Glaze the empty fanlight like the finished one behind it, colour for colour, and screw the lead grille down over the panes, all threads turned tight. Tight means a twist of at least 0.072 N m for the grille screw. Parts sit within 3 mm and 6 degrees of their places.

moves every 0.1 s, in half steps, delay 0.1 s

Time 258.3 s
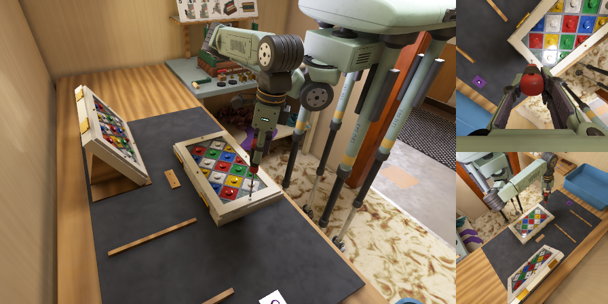C538 R520601373493600501527501596031e494557456

R498476503500498500500
R489474522501490498500
R477480543501480498500
R470488552501468498500
R469492554504454498500
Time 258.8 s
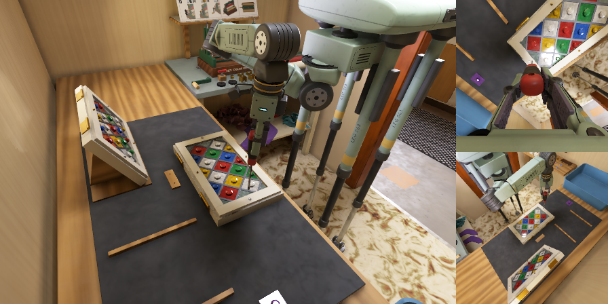C538 R518596378494600501520500598031e494557461

R468496551507430497500e502516553
R468498551507406497500e510504559
R469498554507392497500e513502561
R469498554505392496500e517500562
R467500553505390496500e522496565
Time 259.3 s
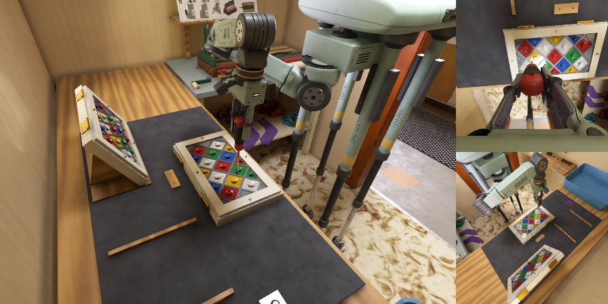C538 R509595394496600502443496582031e496561479

R467500553505390496500e521502560
R469498554505390496500e520504554
R467498553503392495500e525500555
R466500554503390495500e523506551
R467500553503390495500e522508548
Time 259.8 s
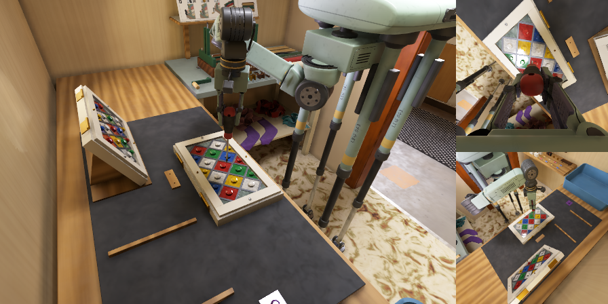C538 R501595407498600502400498506031e501562491

R467500553503390495500e523506543
R466500554502390494500e526504543
R467500553501394496500e528500540
R468500551501394496500e531494539
R470500550501394496500e526500533
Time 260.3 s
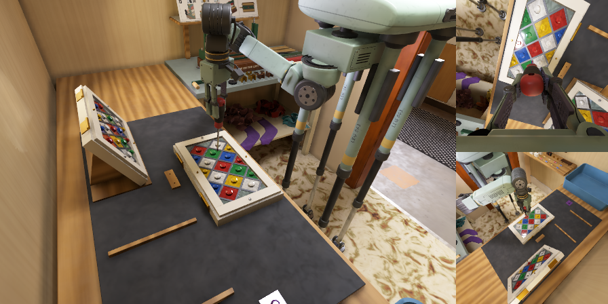C538 R491595422500600502449502414031e509563505

R468500551501394496500e527498531
R468500551499396494500e530494531
R470500552499394494500e526500529
R471502551498410496500e523504526
R468506551500430497500e523506526
